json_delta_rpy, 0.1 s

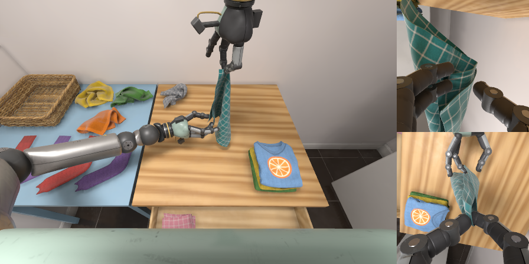R 521 -78 1185, 0 0 -100, 95 31 0, 0, tips 0 1 139, 23 90 139, 0 15 148, -23 89 139. L 539 -36 946, 34 -94 -6, 94 34 -2, 24, tips 0 22 145, 23 -19 146, 0 -20 146, -23 -66 147. Base. Head 0 54. Camera 128 1 1447, 58 0 -82, 0 -100 0

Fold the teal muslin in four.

{}
